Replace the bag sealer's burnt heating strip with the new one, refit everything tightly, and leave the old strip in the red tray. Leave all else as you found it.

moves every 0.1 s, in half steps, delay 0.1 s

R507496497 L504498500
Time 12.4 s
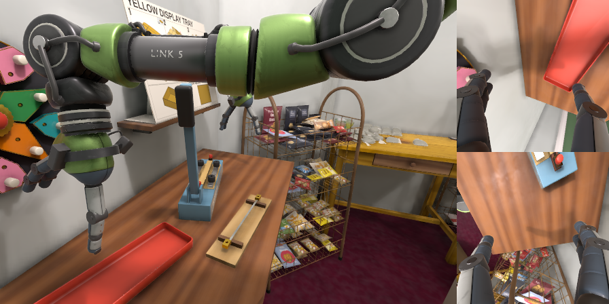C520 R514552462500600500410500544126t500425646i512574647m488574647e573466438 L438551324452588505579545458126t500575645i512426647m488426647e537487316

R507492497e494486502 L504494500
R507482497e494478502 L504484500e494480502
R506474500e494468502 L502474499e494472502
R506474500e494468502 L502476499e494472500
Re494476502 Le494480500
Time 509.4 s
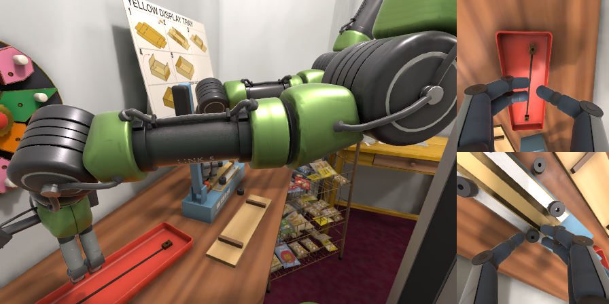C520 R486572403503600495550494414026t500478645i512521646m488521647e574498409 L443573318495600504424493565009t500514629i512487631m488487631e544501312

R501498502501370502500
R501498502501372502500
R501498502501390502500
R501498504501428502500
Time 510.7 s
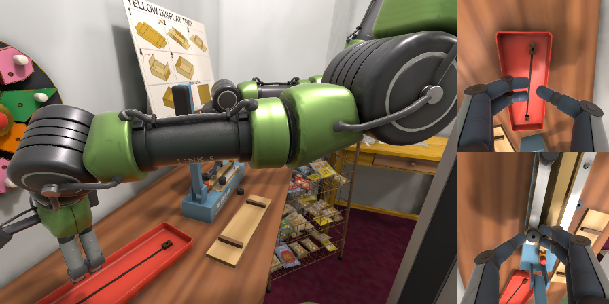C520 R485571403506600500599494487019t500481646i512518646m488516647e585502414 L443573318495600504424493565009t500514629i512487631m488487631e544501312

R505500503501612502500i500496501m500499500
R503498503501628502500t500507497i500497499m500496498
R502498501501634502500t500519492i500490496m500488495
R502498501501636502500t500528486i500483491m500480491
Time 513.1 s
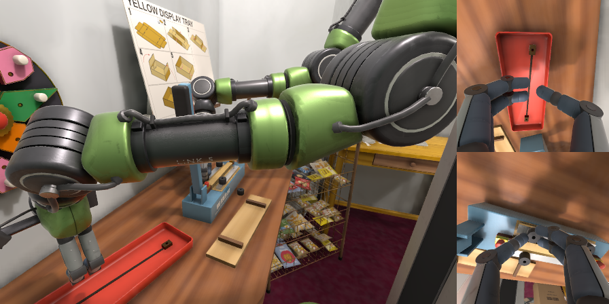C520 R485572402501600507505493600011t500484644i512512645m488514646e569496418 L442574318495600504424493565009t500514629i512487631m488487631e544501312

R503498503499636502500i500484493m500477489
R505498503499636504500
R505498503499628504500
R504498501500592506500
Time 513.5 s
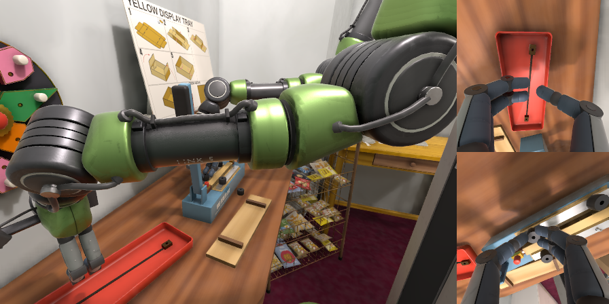C520 R485572403506600505575492565011t500484644i512512645m488514646e580501417 L442573318495600504424493565009t500514629i512487631m488487631e544501312

hold
R504496501499518504500
hold
hold
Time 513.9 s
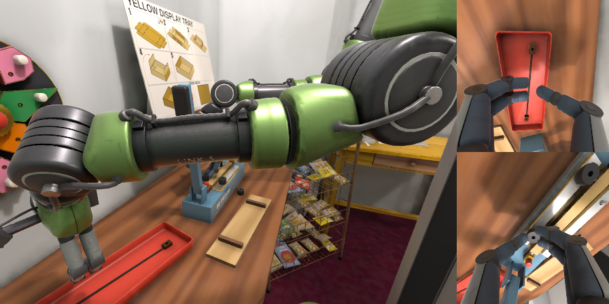C520 R485572403505600503592494539011t500484644i512512645m488514646e584502416 L443573319495600504425493565009t500514629i512487631m488487631e544501312

hold
R502498501500500500500
hold
hold
hold
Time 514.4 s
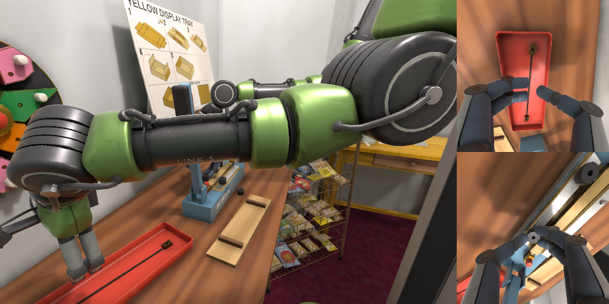C520 R485572403506600503592494539011t500484644i512512645m488514646e584502416 L443573318495600504424493565009t500514629i512487631m488487631e544501312

R504498499499490502500t500516493i500491497m500485494
R504496499499478502500t500503499i500498499m500497499
R506498498499450502500t500499500i500501500m500501500
R504498499499422502500t500498500i500502500m500503500
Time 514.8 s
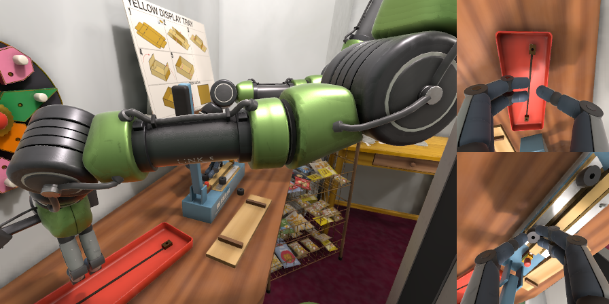C520 R485572403505600503589494546014t500482645i512513645m488514646e584502416 L443573318495600504425493565009t500514629i512487631m488487631e544501312

R504498499500394500500t500498500i500503500m500504500
R501498498498378501500i500503500
R501498498498372501500t500499499
R502496499496370501500
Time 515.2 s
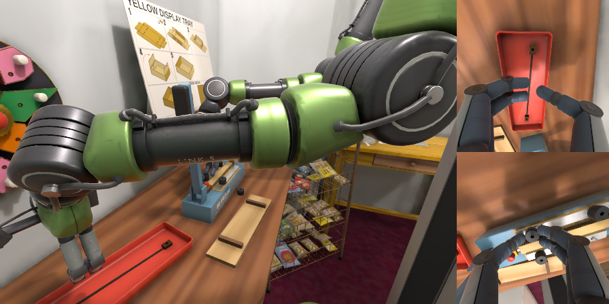C520 R486572403503600506547493588020t500479645i512516645m488518646e579500417 L443573318495600504424493565009t500514629i512487631m488487631e544501312

R502496499498370501500
R502496499498368499500t500500501i500503500m500503500
R502496499498368499500t500500501i500503501
R504496499498368499500t500499501i500504501
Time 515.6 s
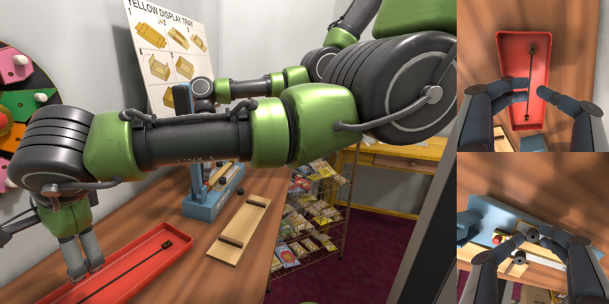C520 R486572403498600506472494596022t500479645i512517645m488519646e568495417 L443573318495600504424493565009t500514629i512487631m488487631e544501312

R506498500499370498500
R504498501499370498500
R505498503499370498500
R504498501499368498500
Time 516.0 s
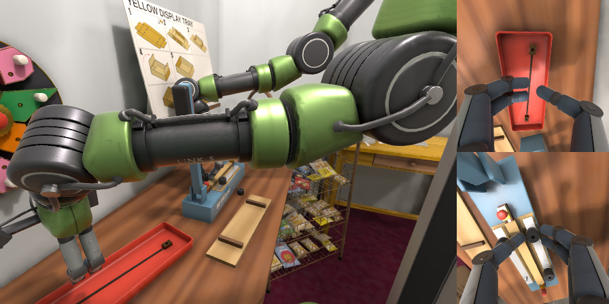C520 R486572403495600503413494549025t500479645i512520646m488521646e556487415 L443573318495600504424493565009t500514629i512487631m488487631e544501312

R505498503500368500500
R504498501500368500500t500499501
R505498503502370499500
R505498503502370499500t500499501
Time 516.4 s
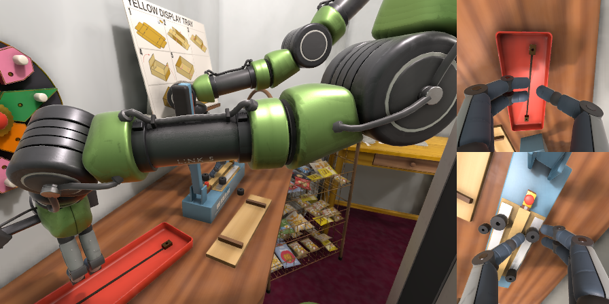C520 R486572403494600498404494473025t500478645i512520646m488521646e552483410 L443573318495600504424493565009t500514629i512487631m488487631e544501312

R503498503502370499500
R503498503502368499500
R502498501502368499500
R503498503502368499500
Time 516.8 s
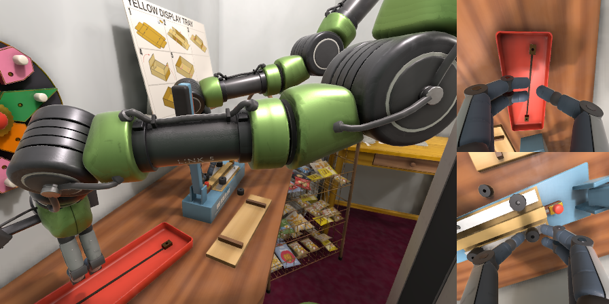C520 R486572403497600495450494414026t500478646i512520646m488521646e558488407 L443573318495600504424493565009t500514629i512487631m488487631e544501312

R502498501500368500500t500500499
R502498501500368500500
R502498501501370502500
R502498501501370502500
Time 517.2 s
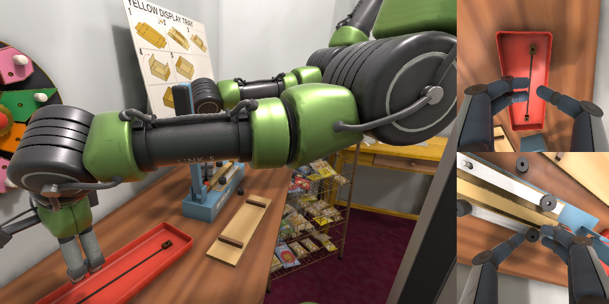C520 R485572403502600494525494403026t500478645i512520646m488521646e570496408 L443573318495600504424493565009t500514629i512487631m488487631e544501312

R502498501501370502500
R502498501501370502500
R501498502501370502500
R501498502501378502500
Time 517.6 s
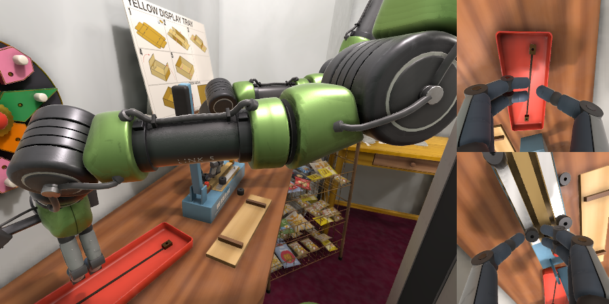C520 R486572402506600497585494448026t500478645i512520646m488521646e581501411 L443573318495600504424493565009t500514629i512487631m488487631e544501312

R499498502501412504500
R499498502501452504500
hold
hold
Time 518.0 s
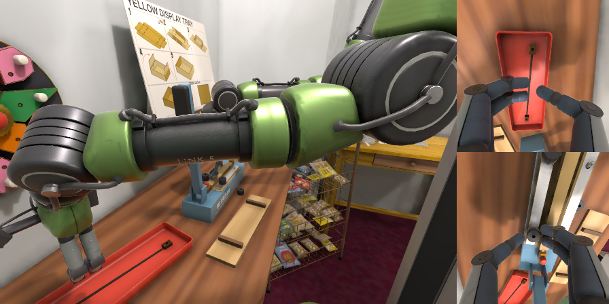C520 R485572403505600500600495493026t500478645i512520646m488521646e585503414 L443573318495600504424493565009t500514629i512487631m488487631e544501312

hold
hold
R504498501t500504500i500496500m500495500
R504496501499504498500
R502496501499524498500
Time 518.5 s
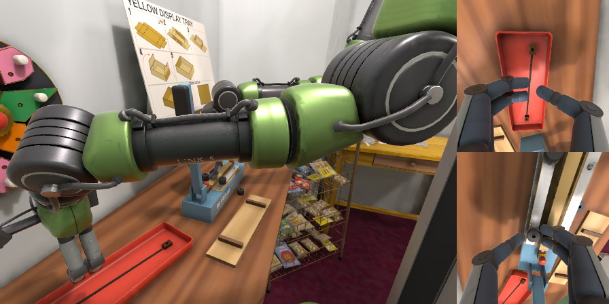C520 R485572403505600500600495494023t500479645i512519646m488519647e585503414 L443573318495600504424493565009t500514629i512487631m488487631e544501312

R502496501500552500500t500504500i500496500m500495500
R503498503500586500500t500504500i500496500
R503498503501614502500t500499500i500501500m500499500
R503498503501630502500t500510496i500494498m500493497
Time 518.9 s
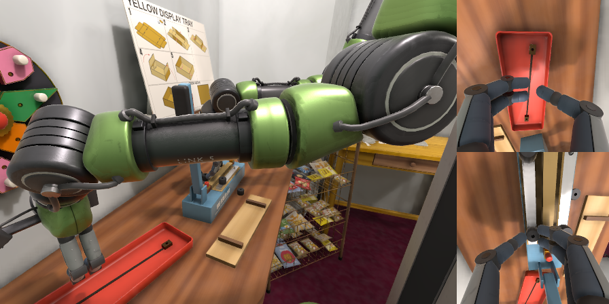C520 R485571403506600498592494462016t500482646i512515646m488515647e584502413 L443573318495600504424493565009t500514629i512487631m488487631e544501312

R503498503501636502500t500521490i500486494m500485493
R503498503501638502500t500528485i500480491m500480490
R504498501502638501500m500480491
R504498501502638499500t500524487
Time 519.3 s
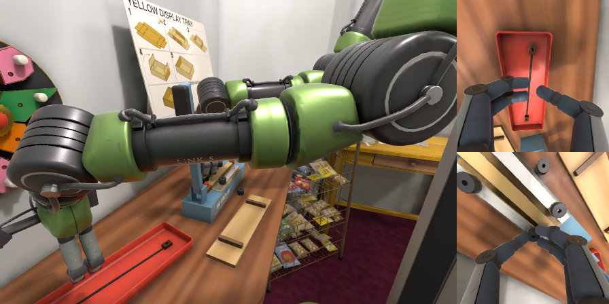C520 R485571403502600495537494407009t500487643i512512645m488513645e576499409 L443573318495600504424493565009t500514629i512487631m488487631e544501312

R504502501500638500500t500518492i500484493m500483493
R504502501500638500500t500518491m500483492
R504502499500638500500t500519491m500482492
R504502499499638498500t500520490i500483492
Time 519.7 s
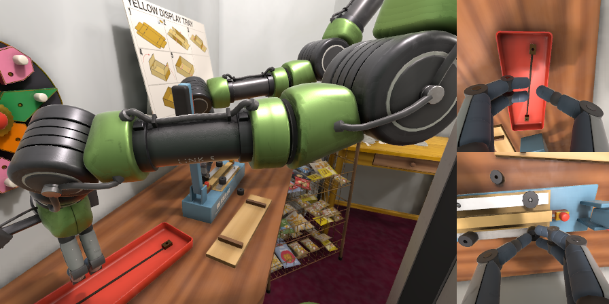C520 R486571403497600496458495409005t500489642i512512645m488512645e563491407 L443573318495600504425493565009t500514629i512487631m488487631e544501312

R504502499498638499500
R504504499498640501500
R504504499498640501500
R502504499498640501500
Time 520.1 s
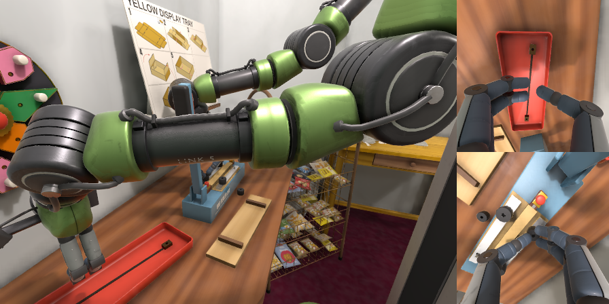C520 R486571403495600500405495469005t500489642i512512645m488511645e553484409 L443573318495600504425493565009t500514629i512487631m488487631e544501312

R502504499496638501500
R502504499496638501500
R502504499497640503500
R500504500499640502500
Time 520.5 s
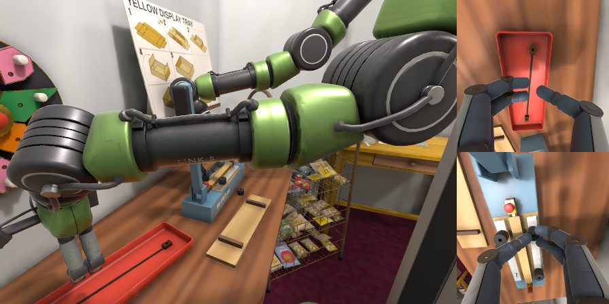C520 R486571402496600504412494547005t500489642i512512645m488512645e554485413 L443573318495600504424493565009t500514629i512487631m488487631e544501312

R500504500499640502500
R500504500499640502500
R501504502497640503500
R501504502497640505500
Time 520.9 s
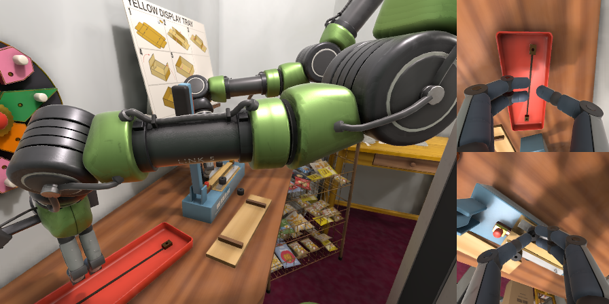C520 R486571402500600507474493596005t500489642i512512645m488512645e564493417 L443573318495600504424493565009t500514629i512487631m488487631e544501312

R501504502499640504500
R501504502499640504500
R501504504499640504500
R501504504499636504500
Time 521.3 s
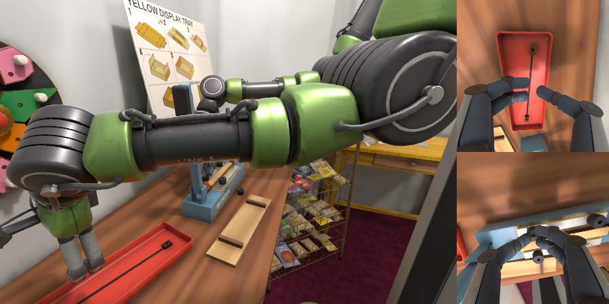C520 R485571402504600506552493585005t500489642i512512645m488511645e577499417 L443573318495600504424493565009t500514629i512487631m488487631e544501312

R501504504499628504500
R501504502499594504500
R502504501499552504500
R502504501501520502500
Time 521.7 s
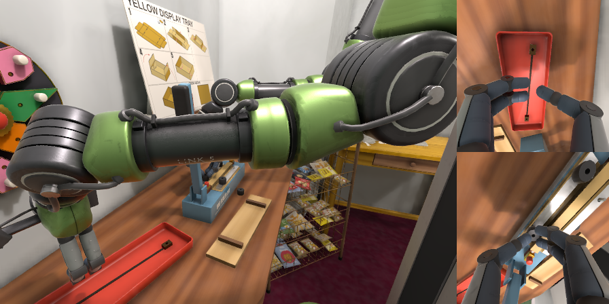C520 R485571403505600502594494534005t500489642i512512645m488511645e584502416 L443573318495600504425493565009t500514629i512487631m488487631e544501312

hold
hold
hold
R502498501500500500500
hold
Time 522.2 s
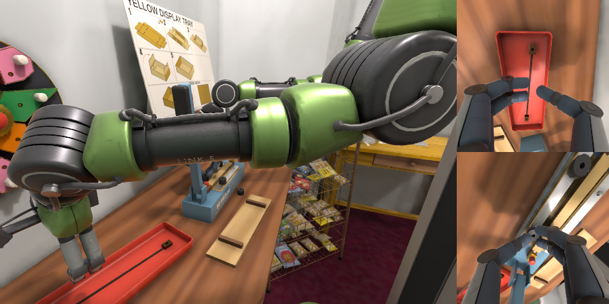C520 R485571403506600502596494529005t500489642i512512645m488511645e585502415 L443573318495600504425493565009t500514629i512487631m488487631e544501312

hold
hold
R502502501501492502500t500519490i500484492
R502504501501480502500t500511495i500490496m500489495
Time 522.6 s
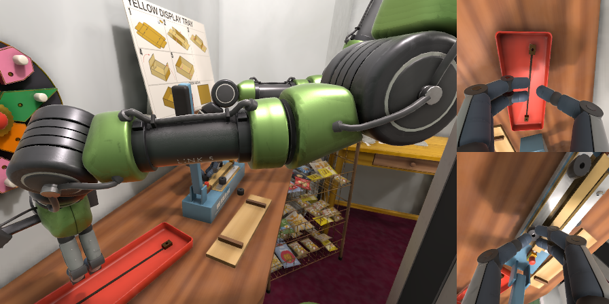C520 R485571403506600502596494529005t500489642i512512645m488511645e585502415 L443573318495600504424493565009t500514629i512487631m488487631e544501312

R502504501501452502500t500498501i500502500m500501499
R504504501500424500500t500489503i500509501m500509501
R504504501500398500500t500487504i500511502m500511502
R504504499499382498500t500485504m500512502
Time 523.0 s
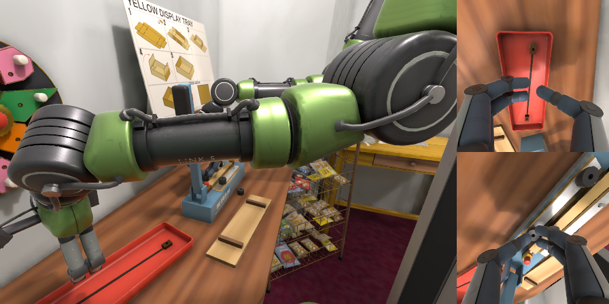C520 R485571403505600504586494550007t500489642i512513645m488512645e584502416 L443573318495600504424493565009t500514629i512487631m488487631e544501312

R501506498498374499500t500485505i500504501m500505501
R501506498498372499500t500484505m500501500
R499502498498370501500t500493502
R501496498498372501500t500502500
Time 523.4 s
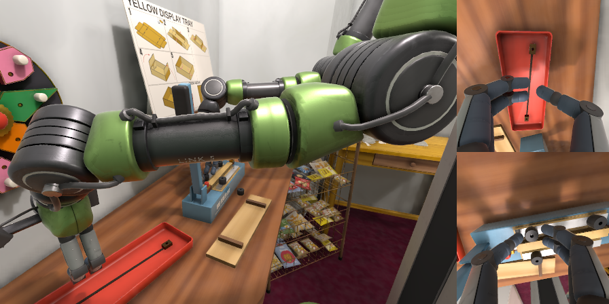C520 R486572403502600507533493594031t500474647i512522647m488522647e576499417 L443573319495600504424493565009t500514629i512487631m488487631e544501312

R504496499498372499500t500506499
R506496500498372499500
R506498500499372498500t500503499
R508498500499372498500t500500499
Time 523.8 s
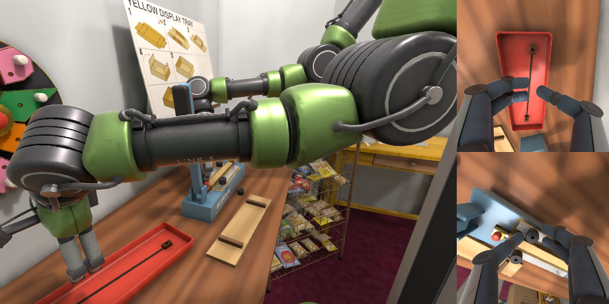C520 R485572403497600506459493591027t500478646i512522647m488522647e564493417 L443573318495600504424493565009t500514629i512487631m488487631e544501312

R504498501499372498500
R505498503499372498500
R502498501499372498500t500499500
R505496503499372498500
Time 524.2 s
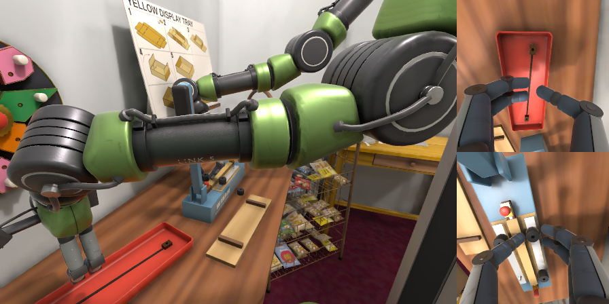C520 R486572403494600502408494538026t500479645i512522647m488522647e554485414 L443573318495600504424493565009t500514629i512487631m488487631e544501312

R504496501502372499500
R505498503502372499500
R504498501502372499500
R503498503502372499500
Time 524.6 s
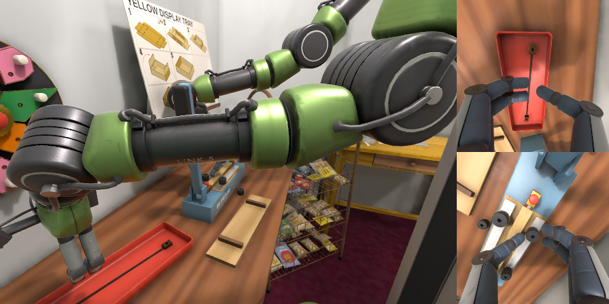C520 R486572403495600498407494464027t500478645i512522647m488522647e553484409 L443573318495600504424493565009t500514629i512487631m488487631e544501312

R503498503502372499500
R503498503502372499500
R503498503502372499500
R502498501502380499500
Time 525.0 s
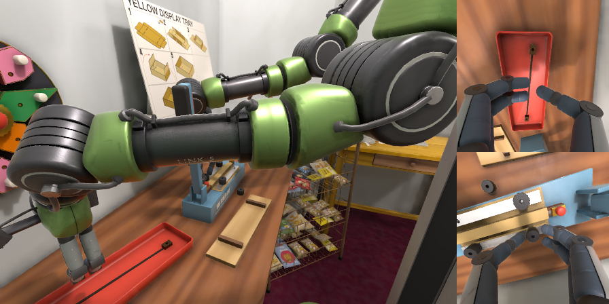C520 R486572403497600495457495410027t500478645i512522647m488522647e561490407 L443573318495600504424493565009t500514629i512487631m488487631e544501312

R502498501502414499500
hold
hold
hold
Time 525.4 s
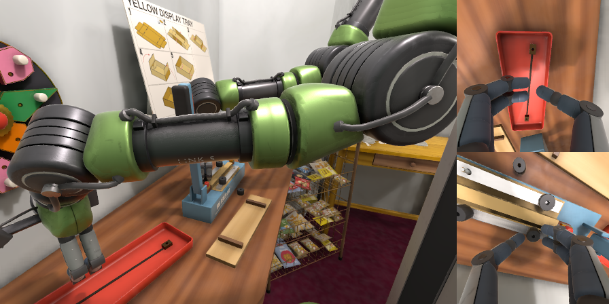C520 R486571403501600496511495401027t500478645i512522647m488522647e569495407 L443573318495600504424493565009t500514629i512487631m488487631e544501312

hold
hold
R504498501t500504501i500494500m500494500
R504496501498504501500
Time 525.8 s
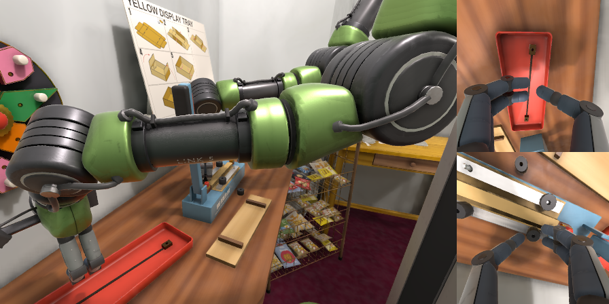C520 R485572403501600496512496401027t500478645i512521647m488522647e570495407 L443573318495600504424493565009t500514629i512487631m488487631e544501312

R504496501498524501500i500494500
R504498501500550500500t500506500i500495500m500495500
R504498501500584500500t500508497i500495498m500495498
R504498499500610500500t500517492i500489495m500488495
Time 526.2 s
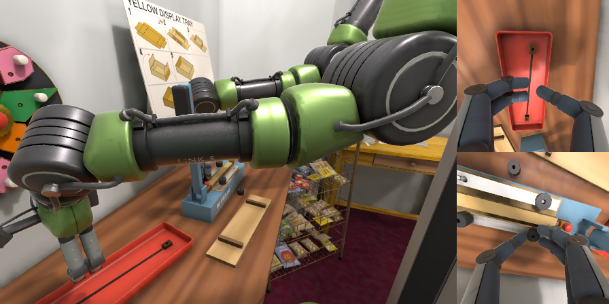C520 R486571403500600495494495400016t500482646i512515647m488516647e568494407 L443573318495600504425493565009t500514629i512487631m488487631e544501312

R504498499500624500500t500524487i500483492m500483492
R504498499500630500500t500522489i500485493m500485493
R504496499500632500500t500524487i500483492m500483492
R502498499500634500500t500524487i500483492m500481491
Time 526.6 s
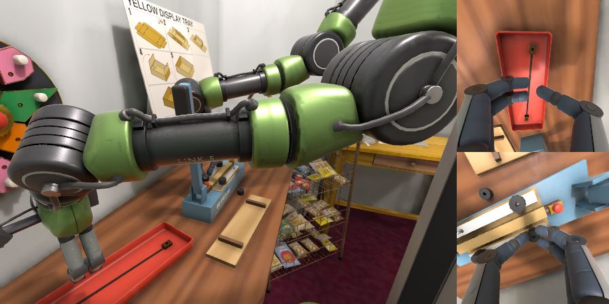C520 R486571403496600497430495429011t500485644i512512645m488514646e558488407 L443573319495600504425493565009t500514629i512487631m488487631e544501312

R501498498500634500500t500525487i500482492m500480491
R502500499500634500500t500518491i500485493m500483493
R502502499498634501500
R502502501496630501500t500519490i500484492m500482492
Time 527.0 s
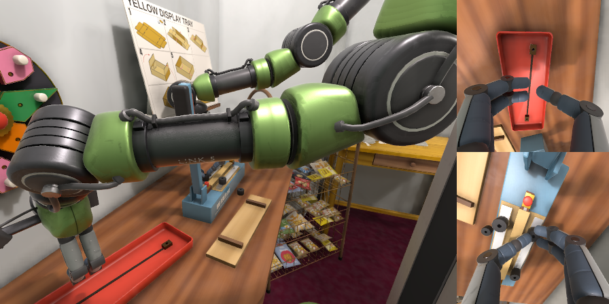C520 R486571402494600501400494498005t500489642i512510645m488513645e552483410 L443573318495600504424493565009t500514629i512487631m488487631e544501312

R503498503500470500500
R504500505t500520490i500484492
hold
hold
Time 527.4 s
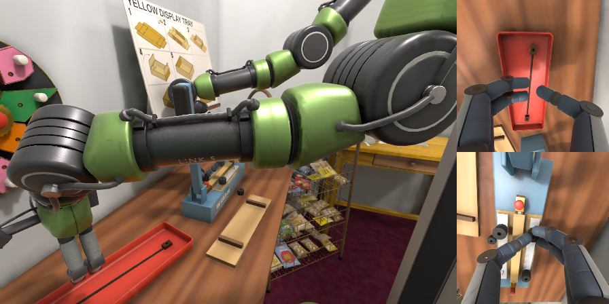C520 R486571402494600502400494504004t500489642i512508644m488513645e553484411 L443573318495600504424493565009t500514629i512487631m488487631e544501312

R503502503500488500500
R504502505500502500500
R504502505501520502500
R503502503501536502500t500519490i500487493
